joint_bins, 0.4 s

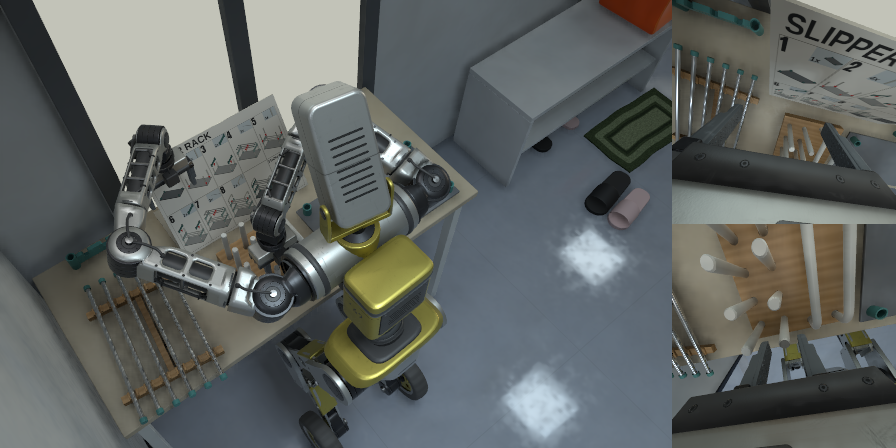R joints 113 -14 -103 110 106 -66 119, 208 110 157, 0 0 -100, -3 -100 0, 38. L joints 110 40 -104 85 105 -90 44, 500 210 245, 0 0 -100, 0 -100 0, 110. Torso joints 337. Base. Camera -480 482 1573, 41 -34 -85, -64 -77 0

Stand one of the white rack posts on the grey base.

121 121 112 126 118 141 133 87 128 128 128 128 128 128 128 255 128 128 128 128
